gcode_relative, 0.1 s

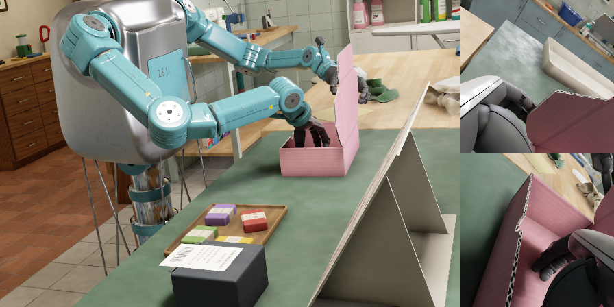R 510 -17 17, 0 0 -100, 31 95 0, 57, tips 15 9 124, 21 83 125, 4 80 125. L 574 166 141, 14 -95 -29, -92 -24 31, 57, tips 15 -11 124, 21 -82 125, 4 -83 125. Base. Camera 933 -1423 501, -40 87 -29, 92 38 -13

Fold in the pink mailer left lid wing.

T1 G91 G1 X0.0 Y0.0 Z0.0 A0.0 B0.0 C0.0 S42.4
T1 M100 (index) 0.4 1.0 -0.2
T2 G91 G1 X-6.0 Y0.0 Z-0.1 A0.0 B0.0 C0.0 S57.1
